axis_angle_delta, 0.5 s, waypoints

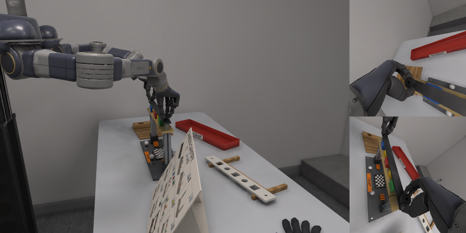R 551 -87 1025, 1 0 -100, 68 74 0, 27, tips 16 25 124, 24 67 125, 6 67 126, -10 42 56, -22 42 51. L 547 263 1026, 0 1 -100, -67 -74 -1, 27, tips 15 -25 124, 24 -67 126, 6 -68 125, -10 -42 56, -22 -42 51. Base. Camera 333 -1144 1340, 22 93 -29, 97 -24 -2

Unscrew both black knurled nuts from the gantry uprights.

right position: 0.0 0.0 0.0; rotation: 0.00 0.00 1.00 44.0; gripper: 1.2; thumb: 0.0 1.8 -0.5; index: -0.1 -0.8 -0.2; middle: 0.0 -1.0 -0.3; ring: 0.0 0.2 -0.1; little: 0.1 -0.1 0.1
left position: 0.0 0.0 0.0; rotation: 0.00 0.00 1.00 43.5; gripper: 1.3; thumb: 0.3 -1.8 -0.5; index: -0.2 1.2 -0.3; middle: 0.0 0.7 -0.2; ring: 0.0 0.0 0.0; little: 0.1 0.1 0.0
base: -0.1 -0.1 0.0
